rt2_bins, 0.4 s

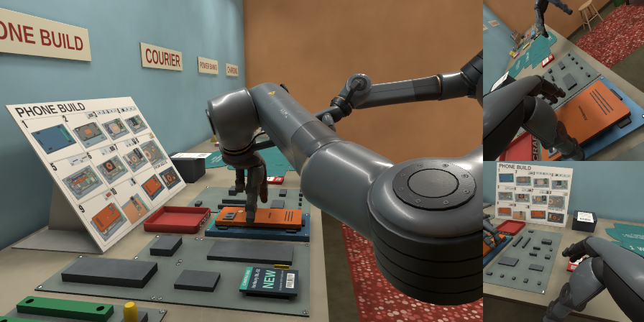R 455 -327 909, 4 52 -85, 100 -8 0, 96, tips 17 -13 122, 29 106 123, 6 107 125, -18 107 121. L 556 -11 847, 0 -2 -100, -6 100 -2, 93, tips 17 8 123, 29 -102 125, 6 -101 125, -13 -40 67. Base. Camera 404 633 1083, 26 -94 -21, -97 -26 -3

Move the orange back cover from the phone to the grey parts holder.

0 128 128 128 128 128 128 0 128 128 128 128 128 128 128 128 128 128 128 128 127 128 118 129 129 128 7 128 128 128 128 128 128 128 128 128 128 128 128 128 128 128
